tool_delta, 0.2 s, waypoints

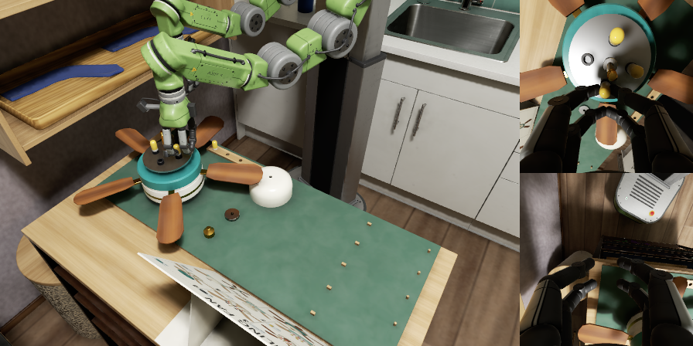R -268 648 1085, 0 100 0, 89 0 -45, 31, tips 18 -24 146, 18 23 146, -18 23 146, -18 -23 146. L -211 620 745, 0 100 0, 15 0 99, 8, tips 20 10 145, 18 -14 145, -18 -4 145, -18 4 144. Base. Camera 786, -2 69 72, 100 3 0

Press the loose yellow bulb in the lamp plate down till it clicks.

R500500500500500500501t500500500i500500500m500500500r500500500 L498500506500499499492t498463472i500551455m500548452r500452452 B500500500
